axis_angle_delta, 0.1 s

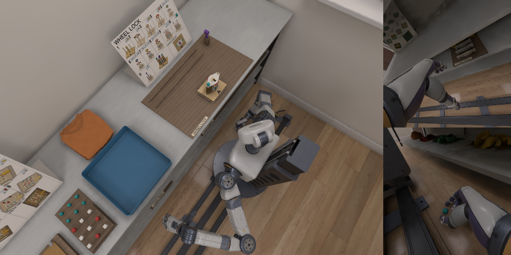R 180 -329 14, -38 56 -73, 83 56 0, 17, tips 15 24 124, 15 69 125, 6 44 74, -10 40 66, -21 39 60. L 179 568 518, 0 0 -100, -97 -23 0, 96, tips 15 12 123, 21 -106 124, 4 -106 125, -13 -107 122, -28 -104 102. Base. Camera 126 401 1880, 22 -25 -94, -81 -59 -3

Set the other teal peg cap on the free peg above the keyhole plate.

right position: 0.0 0.0 0.0; gripper: 1.0; thumb: 0.0 0.5 0.0; index: 0.0 -0.5 0.0; middle: 0.0 0.0 0.0; ring: 0.0 0.0 0.0; little: 0.0 0.0 0.0
base: 0.0 0.0 0.0
